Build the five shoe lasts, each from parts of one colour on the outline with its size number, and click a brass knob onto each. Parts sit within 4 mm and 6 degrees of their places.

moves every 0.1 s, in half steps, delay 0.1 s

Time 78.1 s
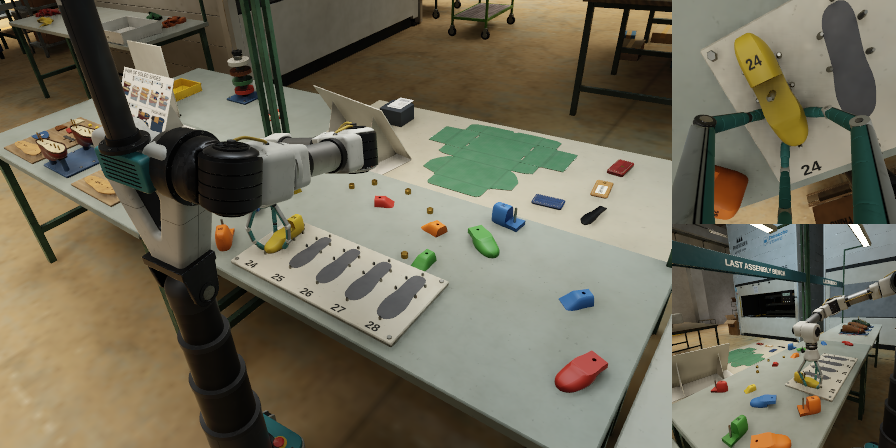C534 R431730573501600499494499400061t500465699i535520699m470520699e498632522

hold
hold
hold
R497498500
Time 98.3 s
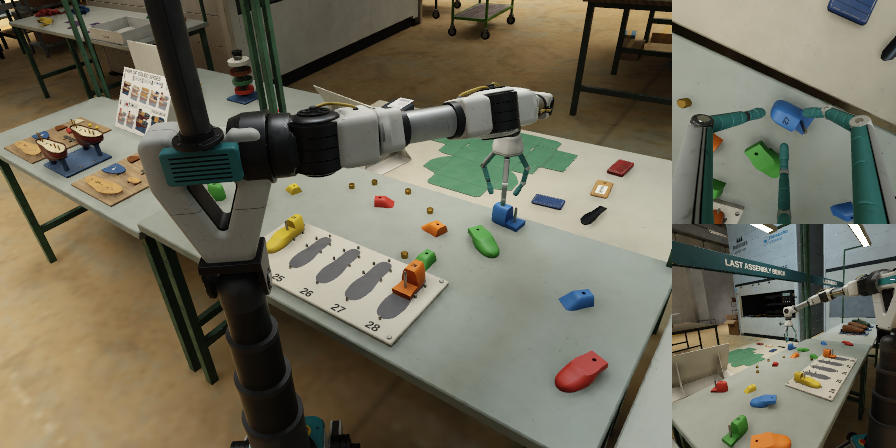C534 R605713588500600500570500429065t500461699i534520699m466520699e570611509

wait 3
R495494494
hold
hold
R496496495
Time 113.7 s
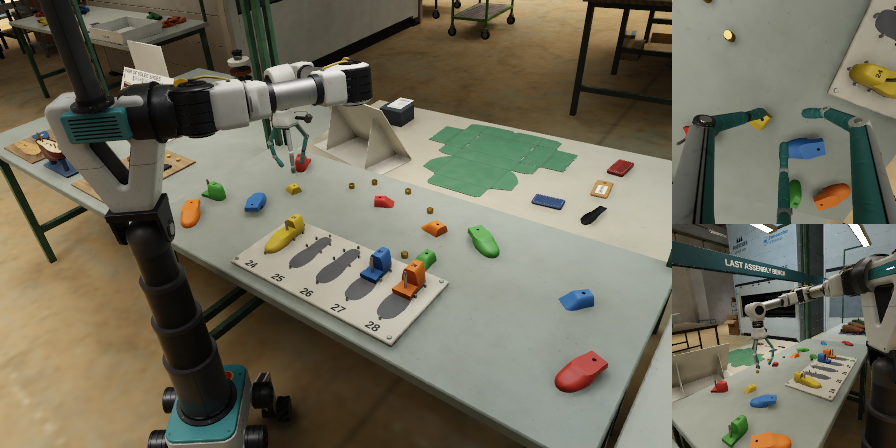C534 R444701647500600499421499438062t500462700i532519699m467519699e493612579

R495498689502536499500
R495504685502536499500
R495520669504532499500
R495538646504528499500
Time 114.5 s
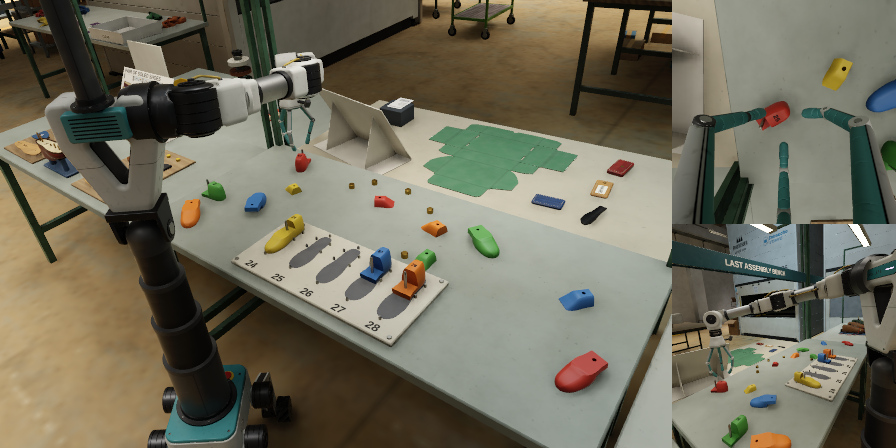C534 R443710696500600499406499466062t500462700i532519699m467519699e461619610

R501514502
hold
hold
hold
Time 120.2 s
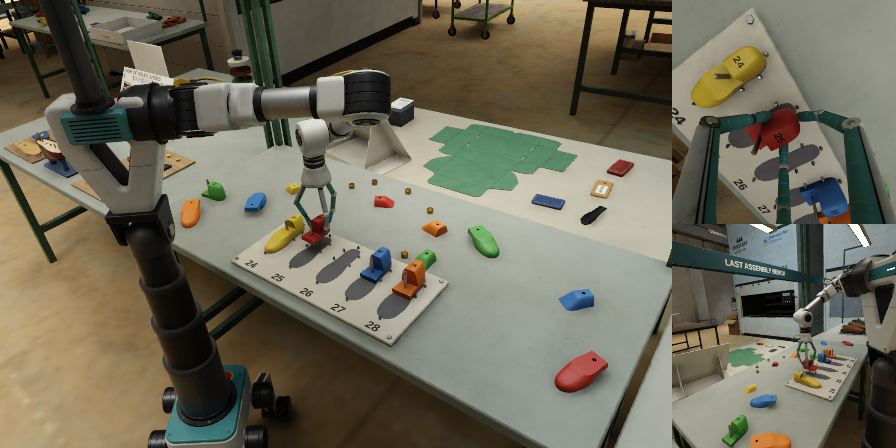C534 R469719573499600498599501483045t500471699i523514699m474514699e505596509

hold
R499504498500500500500
hold
R497498500
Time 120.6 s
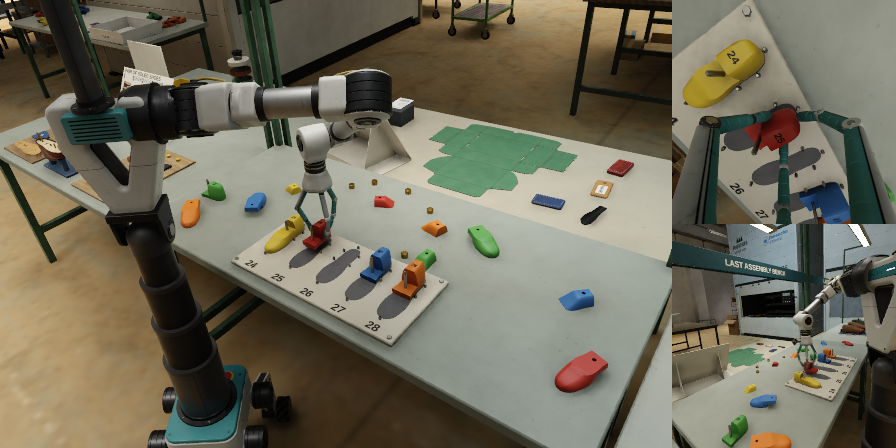C534 R469721573499600498599501484045t500471699i523514699m474514699e505597511

Ri487491496
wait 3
R497498502
hold
hold
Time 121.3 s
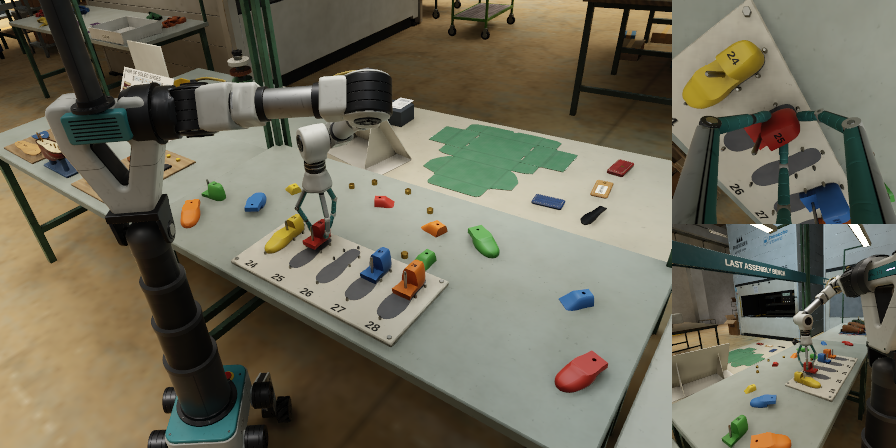C534 R469721573499600498599501484045t500471699i524514699m474514699e506597511

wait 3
R494498499502498499500
R493502501503496498500
R494506499
R496508498
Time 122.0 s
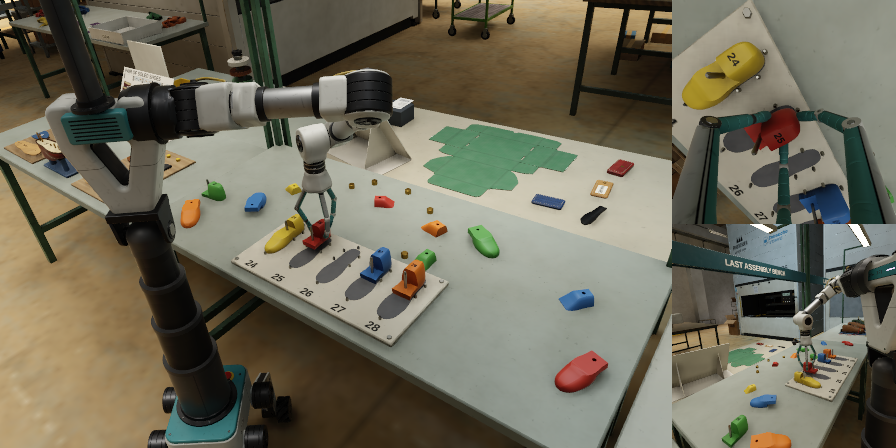C534 R469722573499600499599501485045t500471699i524514699m474514699e506597512

R497510500
R497510500
R497510500
R498510497
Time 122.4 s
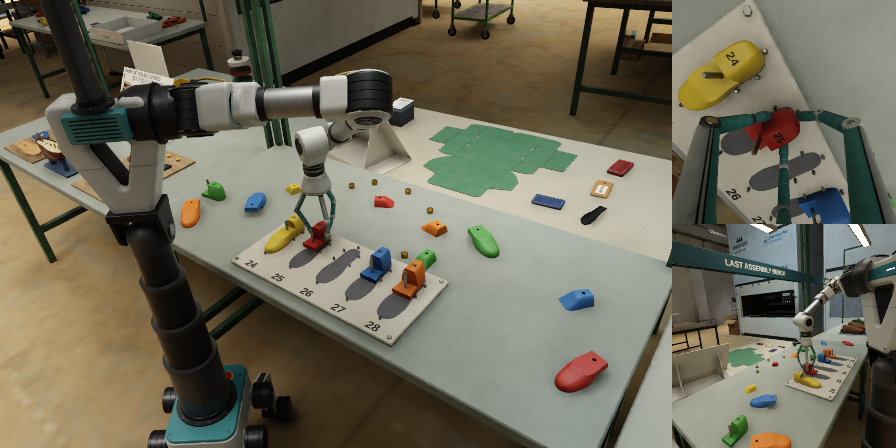C534 R469724573500600500599500485045t500471699i524514699m474514699e506598513

R498512497t499513497i488492496m517487494
R498510497
R497508500
R497506500
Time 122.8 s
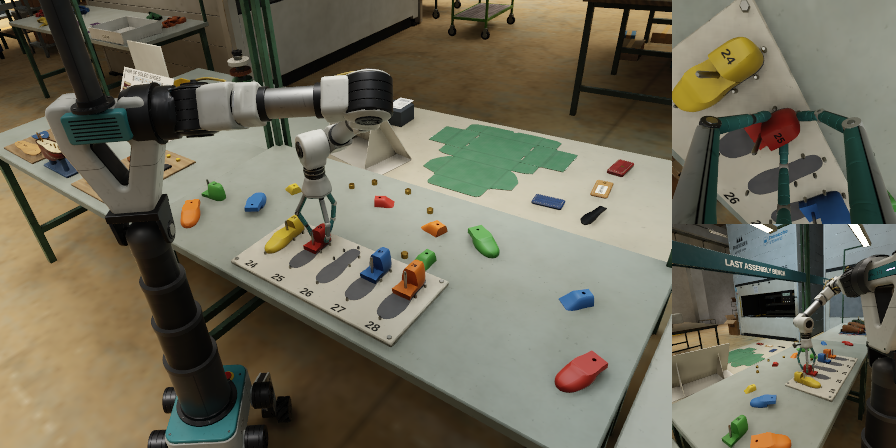C534 R469726573500600500599500485045t500471699i524514699m474514699e506598514

R497496500
hold
hold
hold
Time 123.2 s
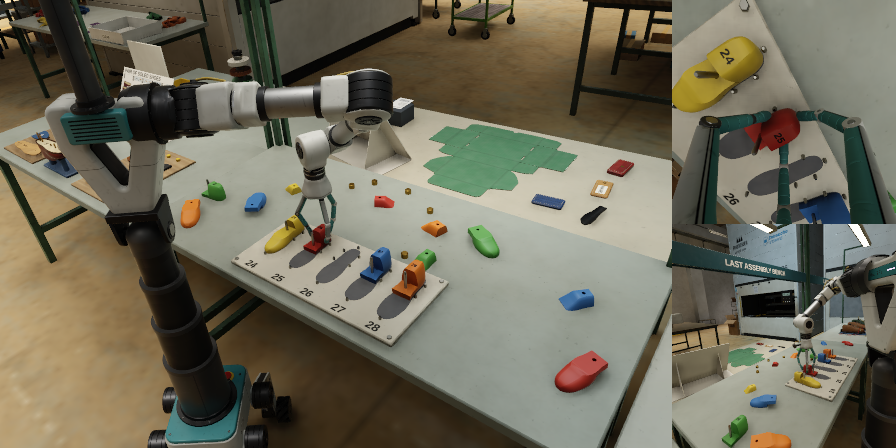C534 R469726573500600500599500485045t500471699i524514699m474514699e506598514

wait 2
Rt499513497i489493497m516488495
R496498498t500506499i495496499m508494498
Rt500499500i501500500m499500500
Rm499500500
Rt500499500i501501500m499500500
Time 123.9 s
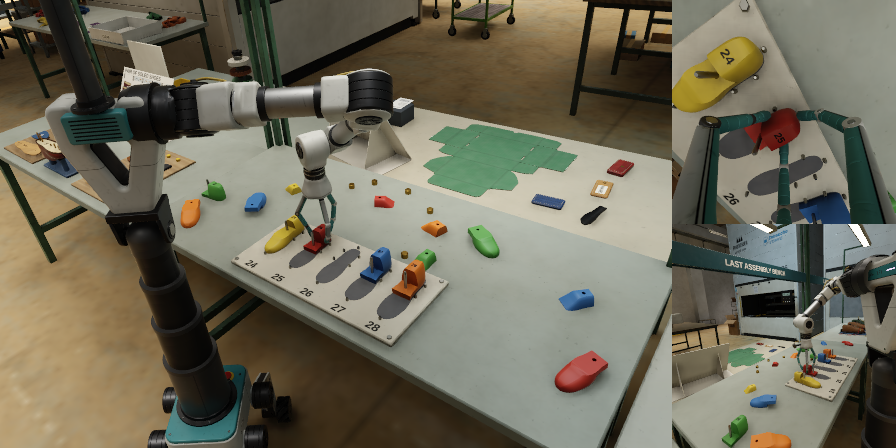C534 R469726573500600500599500485048t500469699i525515699m473516699e506598514

R497498500t500498500i501501500m499500500
Rt500497500i503502500m497501500
Rt500497500i502501500
Rt500499500i502501500
Rt500499500i502501500
hold
R497494500m500501500
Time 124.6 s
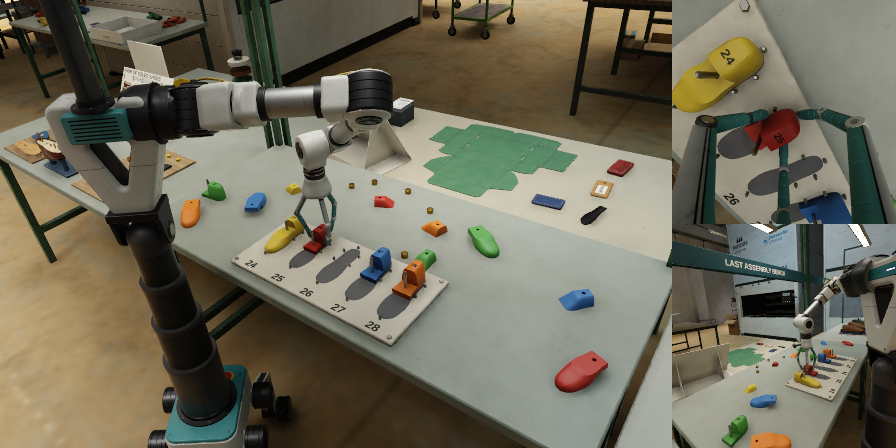C534 R469726573500600500599500485056t500466699i529517699m470517699e506598514

R497486500
R497464500
R496434498t500499500i502501500m499500500
R489406506t500493500i506504500m494503500
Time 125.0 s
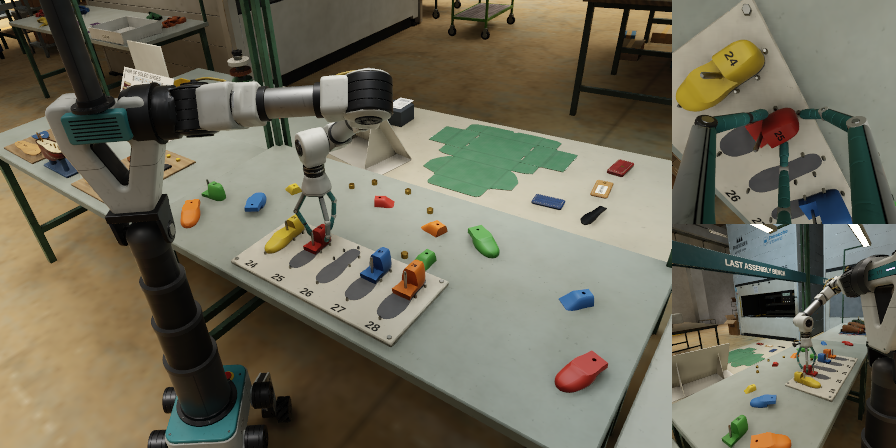C534 R469721573500600500599500485056t500465699i530517699m470517699e506596511

R481386515499498498500t500488500i511506500m490506500
R460392536499492498500t500485500i513508500m487508500e500498490
R436412561499488498500e510524545
R406442584498482501500
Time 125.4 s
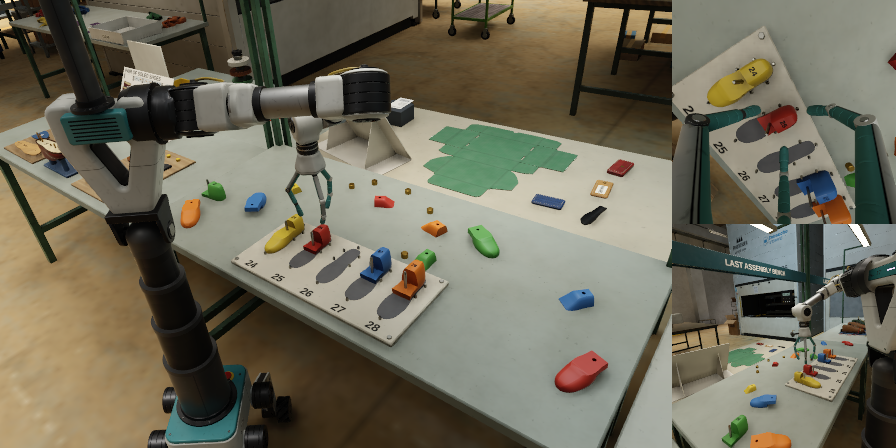C534 R463704578500600500599500488087t500449699i543525699m457525699e505595509

R384470601498480501500
R367488609500478500500
R355496611500476500500
R347498607500476500500
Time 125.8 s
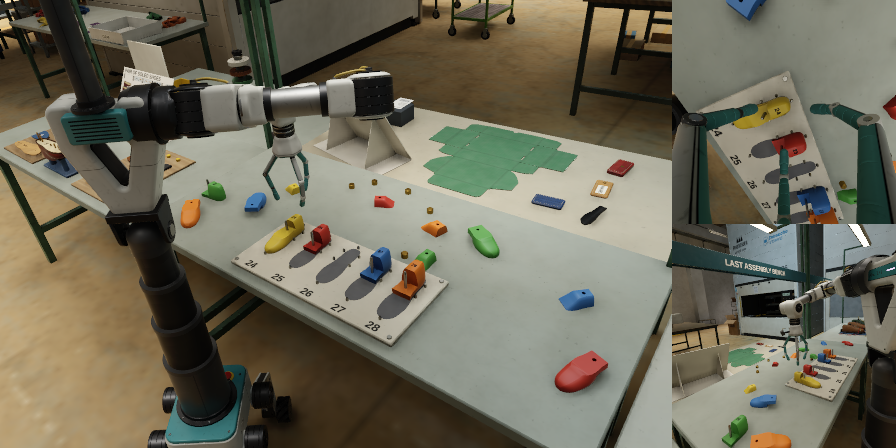C534 R444701595500600499600500501090t500448699i544526699m456526699e507606539

R344498602500474500500e447558704
R340498594502474499500e426548698
R338498588503474500500
R335498581503476500500
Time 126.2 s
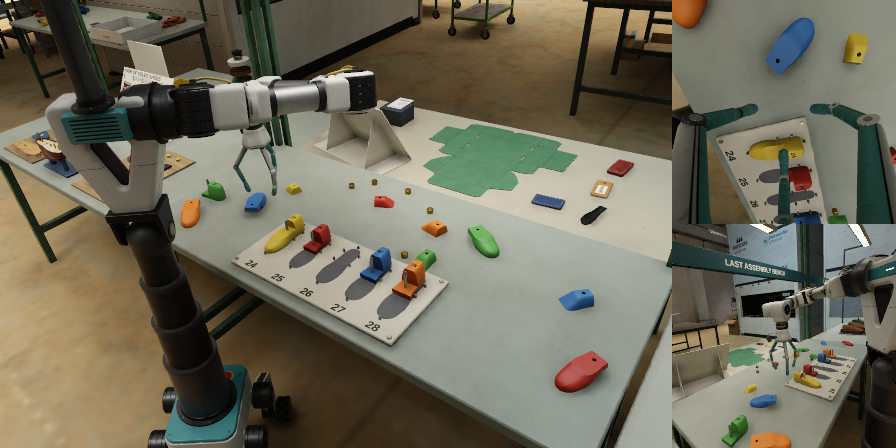C534 R418701612501600499599500515090t500448699i544526699m456526699e496616574

R331498576501476502500
R332498571501476502500
R334498564501476502500
R350498551503478500500
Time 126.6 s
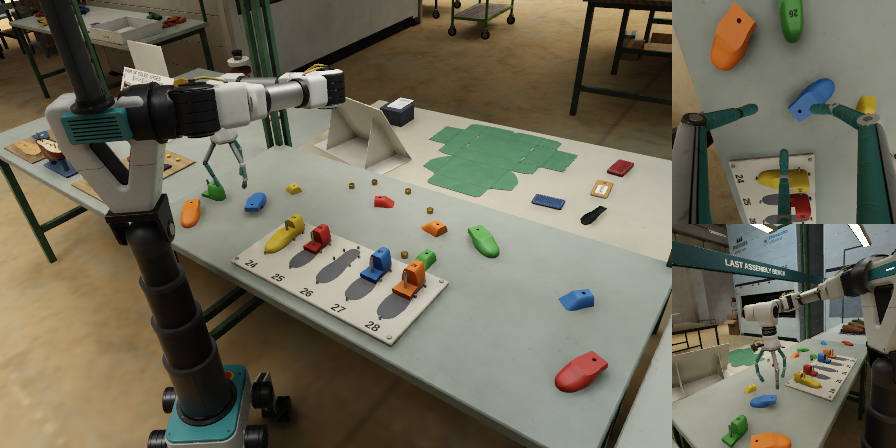C534 R391701625500600499596500529090t500448699i544526699m456526699e475622599

R373496539503482500500e394508578
R407496524503486500500
R441498513501492502500
R469498506
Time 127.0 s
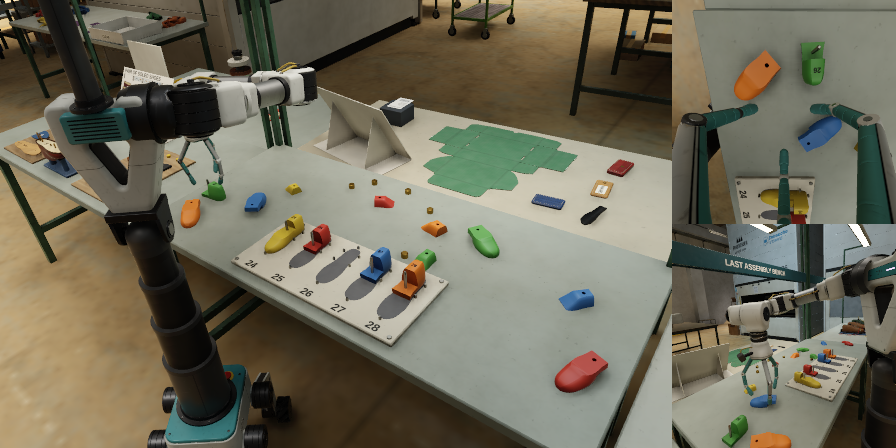C534 R374701631501600499593500537090t500448699i544526699m456526699e459623611

hold
hold
hold
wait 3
R499498496
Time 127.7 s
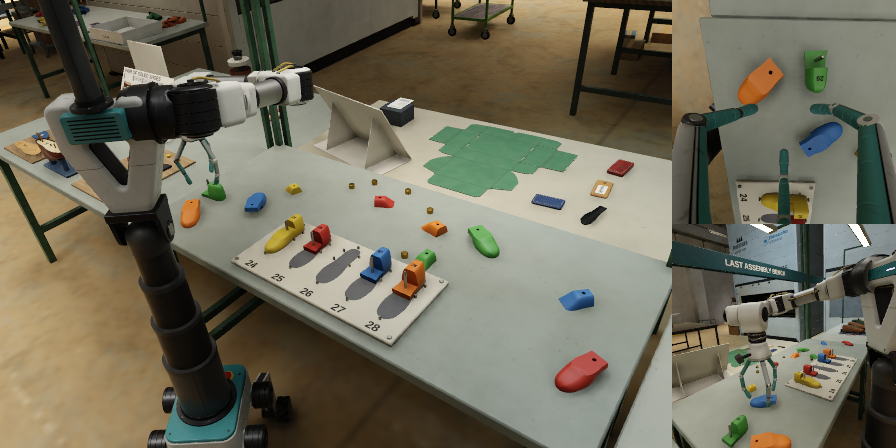C534 R372701631500600499593500537090t500448699i544526699m456526699e458623611

hold
hold
R500500497
hold
hold
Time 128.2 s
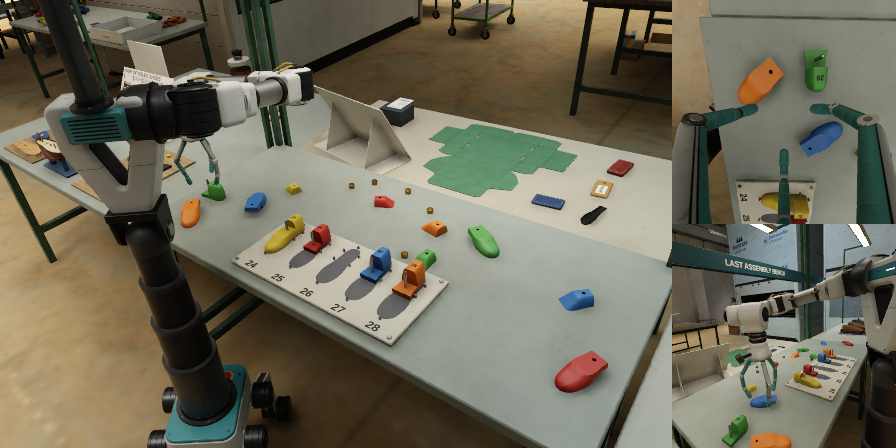C534 R373701631500600499593500537090t500448699i544526699m456526699e459623611

R498498497
B499500499
B490500493
B474499482
B459499471
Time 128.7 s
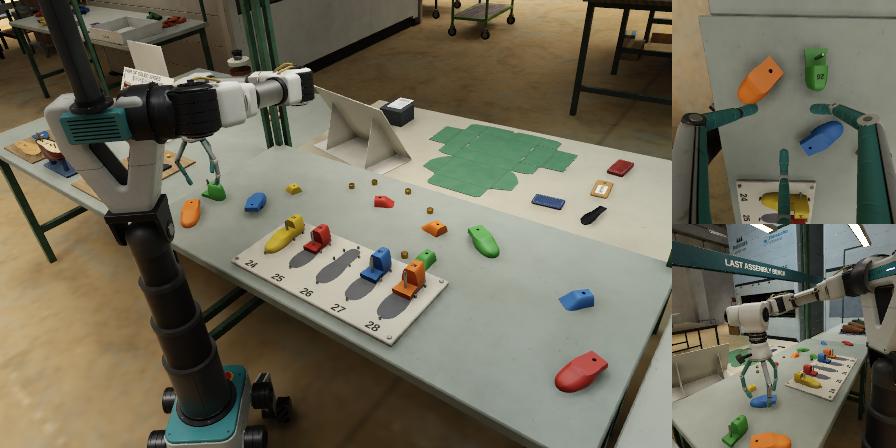C534 R374702629500600499593500536090t500448699i544526699m456526699e461623604

B450499464
B447499462
B451499465
B462500472
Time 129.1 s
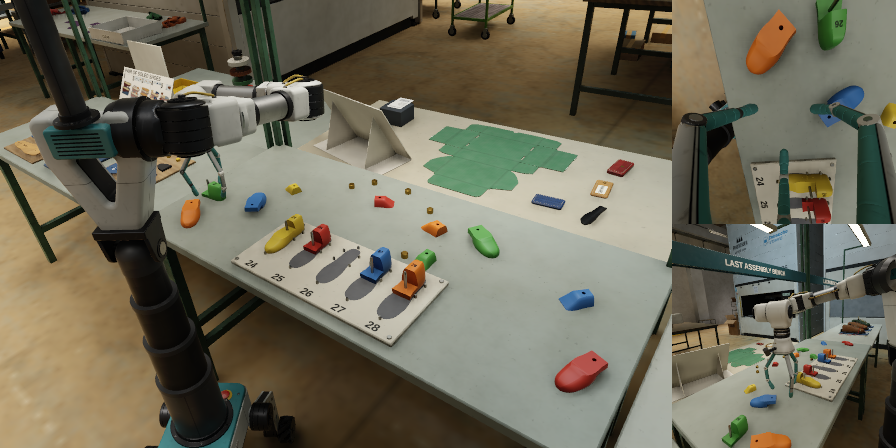C534 R386701604500600500597500526090t500448699i544526699m456526699e469623571

B477500483
hold
hold
hold
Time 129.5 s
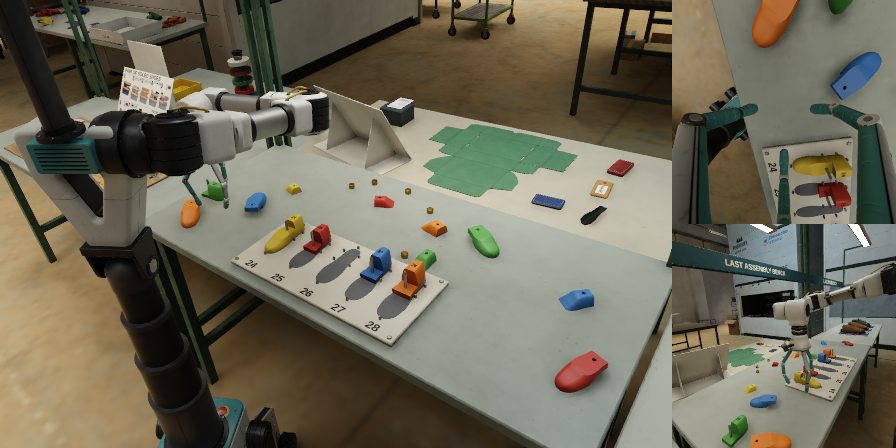C534 R389701595500600500598500522090t500448699i544526699m456526699e470623562

hold
hold
hold
hold
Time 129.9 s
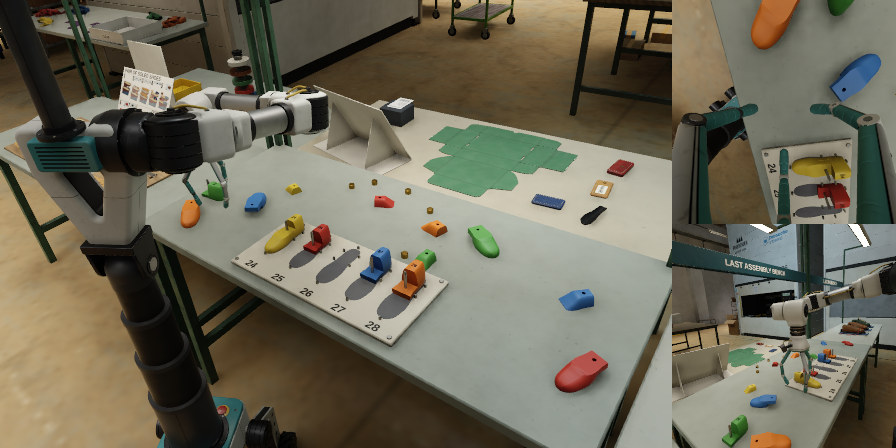C534 R389701596500600500598500522090t500448699i544526699m456526699e470623562

hold
hold
R493498501
R488498507500502500500
R469498519500506500500
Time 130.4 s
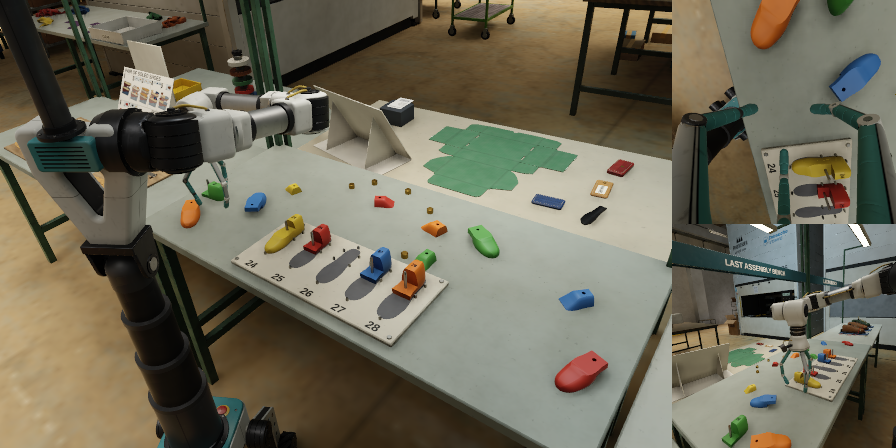C534 R388701596500600500598500522090t500448699i544526699m456526699e470623563

R449498535500512500500
R422504556502518499500
R398514574502524499500
R381534588502528499500
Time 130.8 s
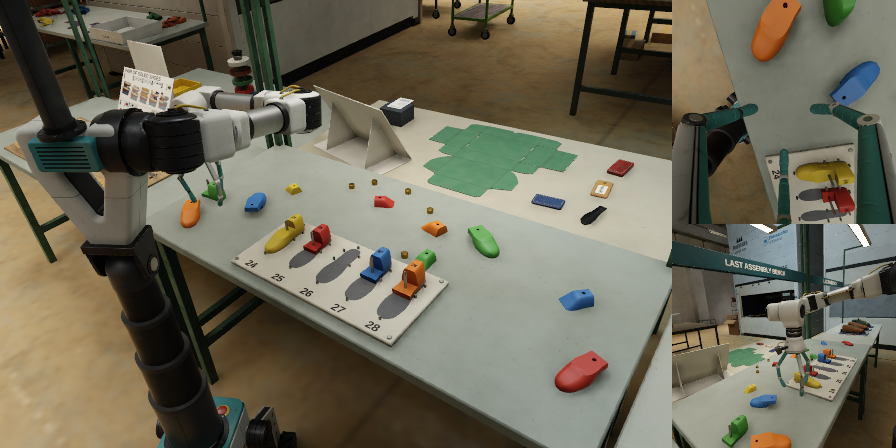C534 R380701603500600499599500515090t500448699i544526699m456526699e459625570

R375552590502528499500
R388572580503526500500
R407582565503522500500
R436580545503516500500
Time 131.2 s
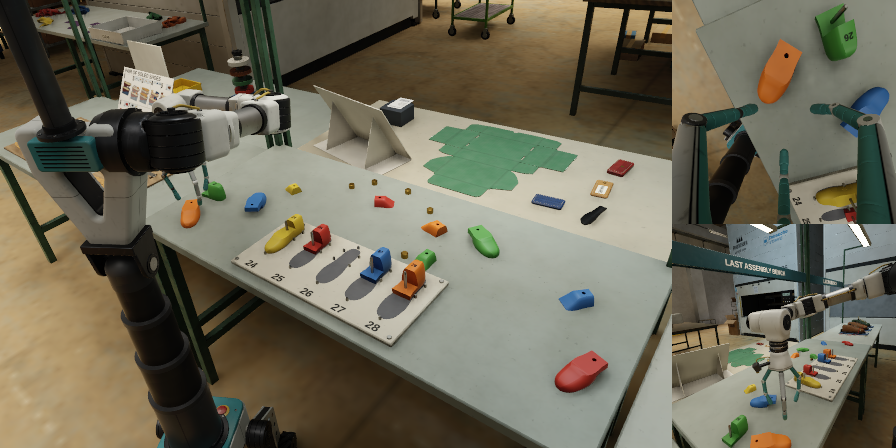C534 R361710617501600499600499499090t500448699i544526699m456526699e437630578

R461568528503510500500
R481548515
R492528503
R497512500
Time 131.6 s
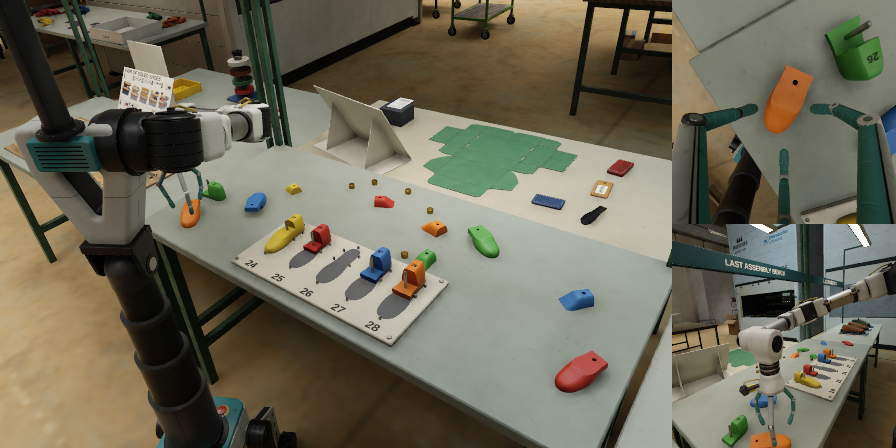C534 R354721622500600499600500493090t500448699i544526699m456526699e430635578

hold
hold
hold
R499502498
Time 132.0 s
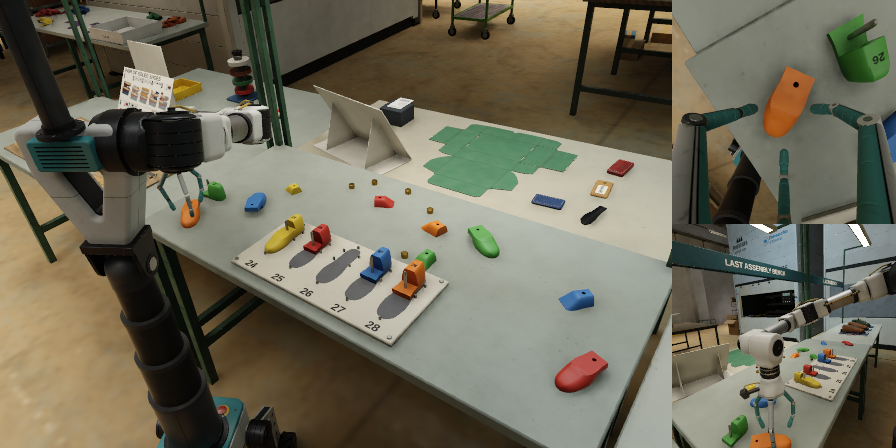C534 R354722622500600500600500494090t500448699i544526699m456526699e430635578

R499508498
R500522500
R500534500
R499542498
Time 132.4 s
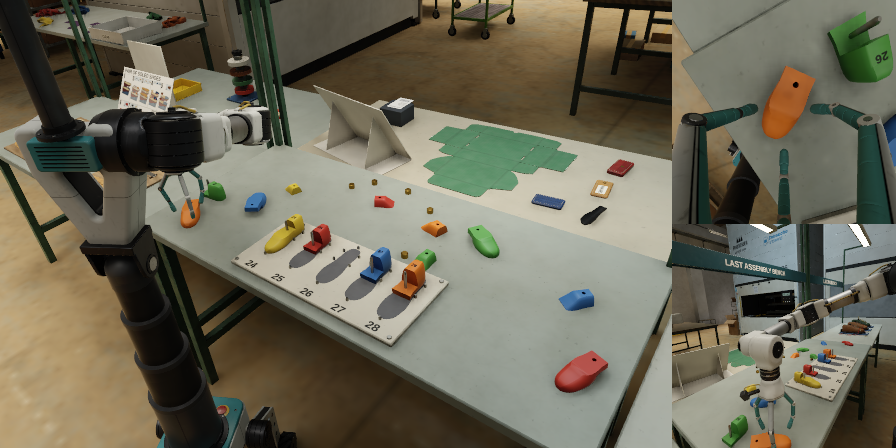C534 R355726622500600500600500493090t500448699i544526699m456526699e430637578

R499544498
R499534498
R497524500t500503500i498498500m502498500
Rt500509500i493495500m507496500
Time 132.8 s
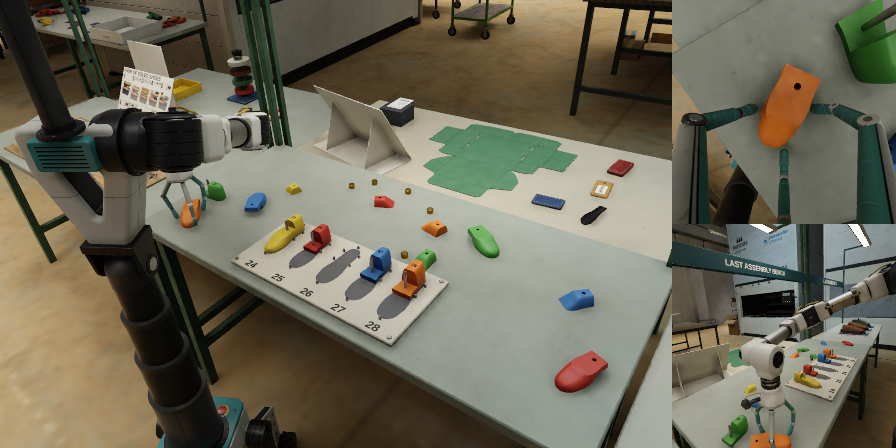C534 R355732622500600500600500494089t500449699i544526699m456526699e429639577

Rt500512500i490493500m510494500
Rt500512500i490494500m510494500
Rt500502500i498499500m503498500
Rt500506499i492495499m508494499
Rt500511498i486491498m514490497
Rt500513498i484490497m516489497
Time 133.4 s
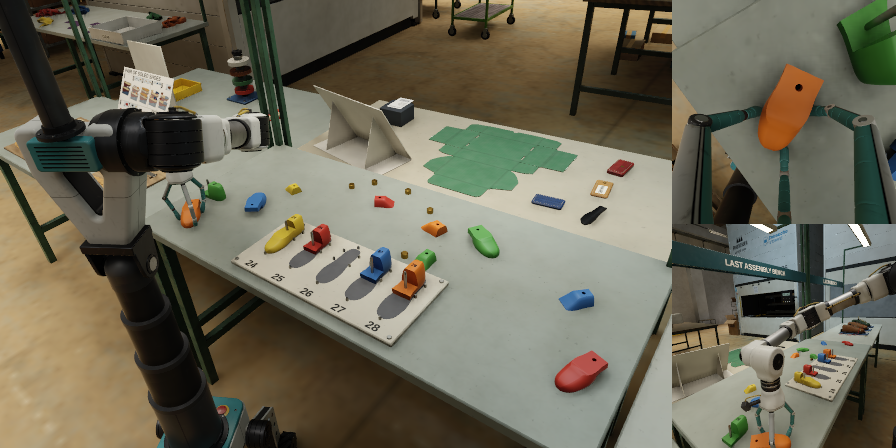C534 R355733623500600500600500493074t500457699i536522699m463522699e428640577

R498498497i486490497
Ri488490498m514490498
hold
R500490497
R507476492
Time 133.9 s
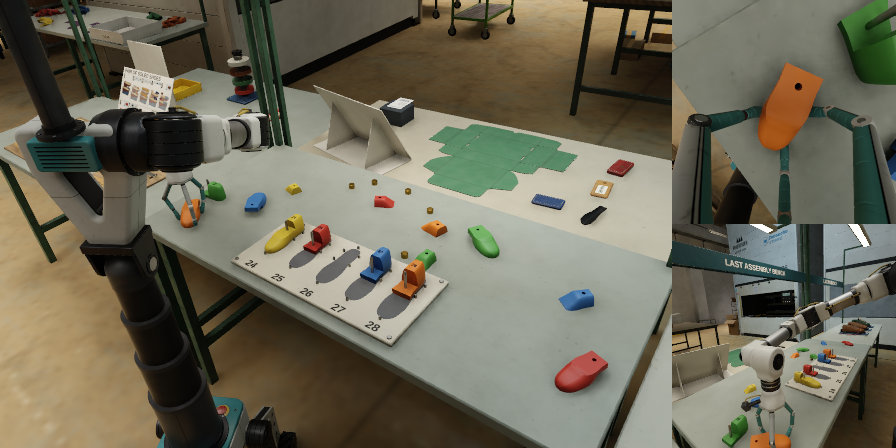C534 R355733622500600500600500494073t500457699i536522699m464522699e429640577

R524444479500504500500i488490498m512489498
R546414461500506500500
R580398437500510500500
R610398414500514500500
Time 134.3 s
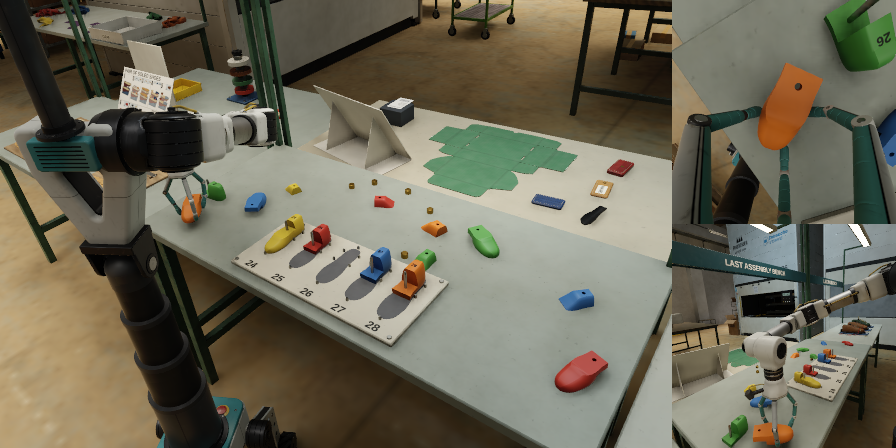C534 R361722618500600500600500491073t500456699i536522699m463522699e439635576

R633424394500518500500
R645452384500520500500i489489498m512489498
R652480379497520500500
R652492379497520500500
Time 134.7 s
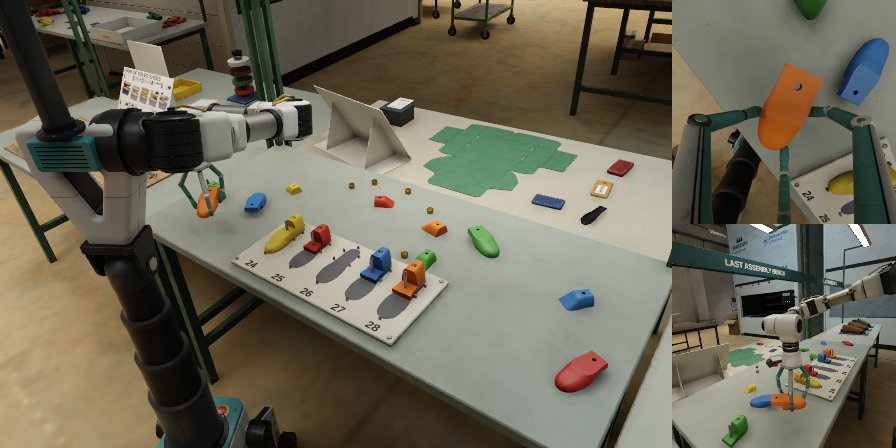C534 R384712600499600501598501480073t500456699i536521699m463522699e466630564

R650498377497520500500
R650498377497520500500
R650498377499520498500i489489498m511488498
R649498379499520498500
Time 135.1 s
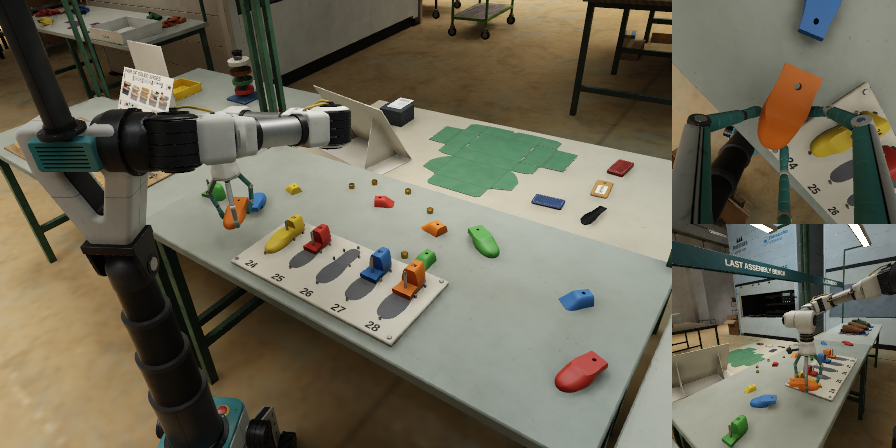C534 R410712580499600501595501469073t500456699i536521699m463521699e489626540

R649496379499520498500
R650496380497520500500
R650496380497520500500
R650496380499520498500
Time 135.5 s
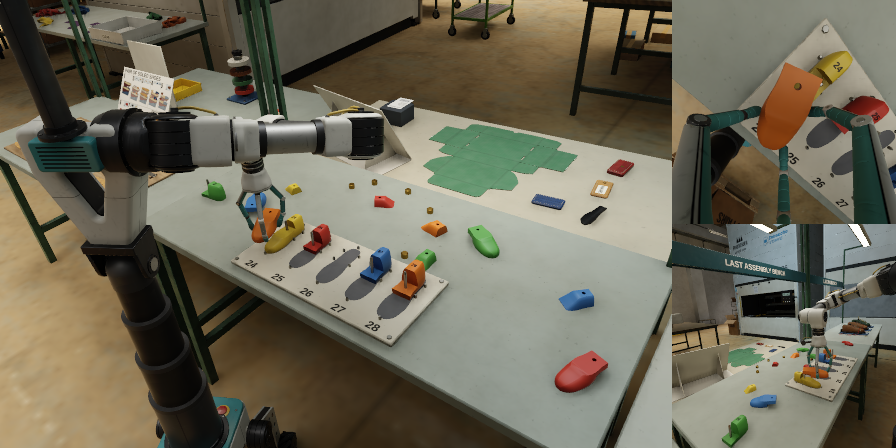C534 R435712560499600500591501458073t500456699i536521699m463521699e504618508

R650496380499520498500i491489498
R649496379499520498500
R650496380499520498500e479404295
R650496380499520498500e461410310
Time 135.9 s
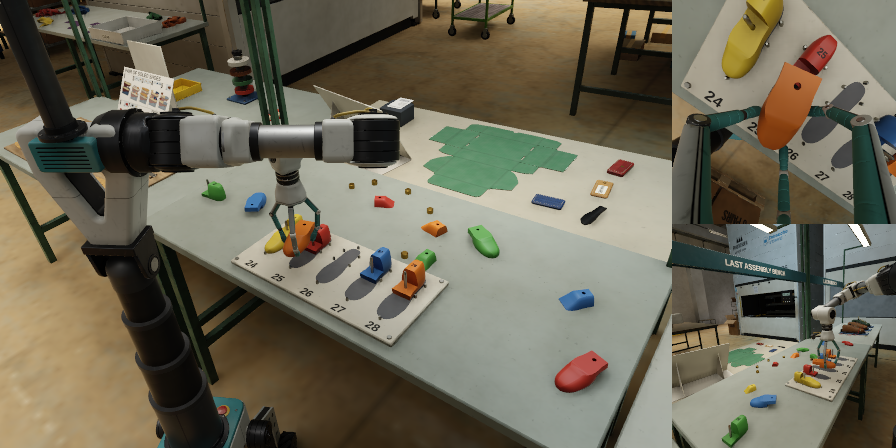C534 R460712541499600500586501449073t500455699i536520699m463521699e506603474

R650496380500522500500
R650498380500522500500
R652496379500522500500
R651496382500520497500m510489498e440444397
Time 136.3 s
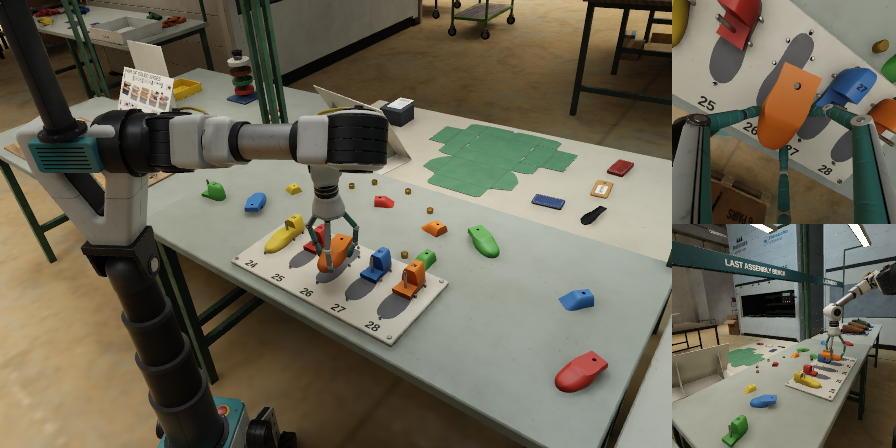C534 R485712521499600500579501438073t500455699i536520699m463521699e497590448

R648496384500520497500e444462412
R637496390500518497500e453480430
R615498407500514500500
R588500431502512499500
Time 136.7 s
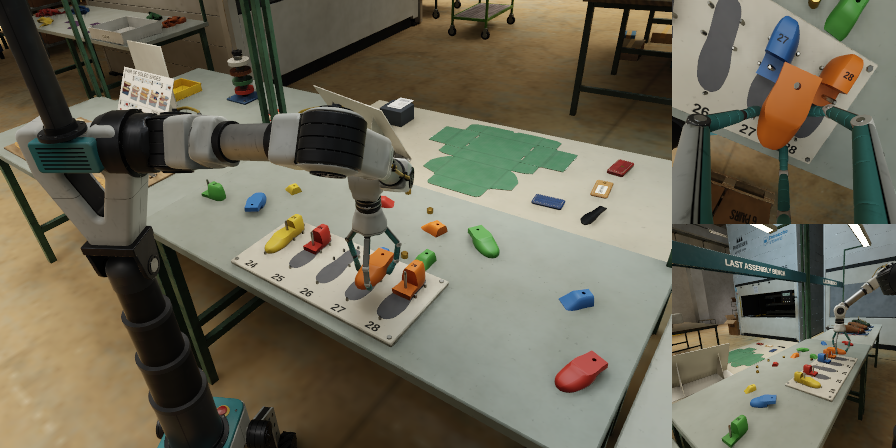C534 R509712503499600500572501430073t500455699i536520699m463521699e488584435

R555504457
R528506478
R509506493
R500504497499500498500i492489498m509488498
